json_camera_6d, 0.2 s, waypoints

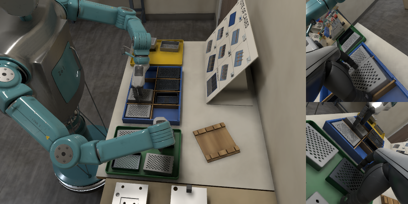R 29 135 920, 8 62 78, 3 -78 62, 51, tips 15 3 125, 15 93 125, 6 43 74. L -56 -35 1049, 8 64 76, 11 -77 63, 43, tips 13 -6 124, 16 -83 125, 7 -45 63. Base. Camera 826, -8 -64 -76
{"right": {"position": [0.029, 0.135, 0.920], "rotation": [-0.996, 0.026, 0.088, 0.035, -0.781, 0.624], "gripper": 0.051, "thumb": [0.015, 0.003, 0.125], "index": [0.015, 0.093, 0.125], "middle": [0.006, 0.043, 0.074]}, "left": {"position": [-0.056, -0.035, 1.049], "rotation": [-0.990, -0.036, 0.135, 0.114, -0.766, 0.633], "gripper": 0.043, "thumb": [0.013, -0.006, 0.124], "index": [0.016, -0.083, 0.125], "middle": [0.007, -0.045, 0.063]}, "base": [0.000, 0.000, 0.000]}

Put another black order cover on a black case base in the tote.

{"right": {"position": [0.029, 0.139, 0.923], "rotation": [-0.996, 0.015, 0.086, 0.043, -0.774, 0.632], "gripper": 0.048, "thumb": [0.015, 0.003, 0.124], "index": [0.016, 0.086, 0.125], "middle": [0.006, 0.043, 0.074]}, "left": {"position": [-0.056, -0.035, 1.049], "rotation": [-0.990, -0.037, 0.134, 0.114, -0.771, 0.626], "gripper": 0.027, "thumb": [0.015, -0.018, 0.124], "index": [0.016, -0.072, 0.125], "middle": [0.007, -0.044, 0.063]}, "base": [0.000, 0.000, 0.000]}
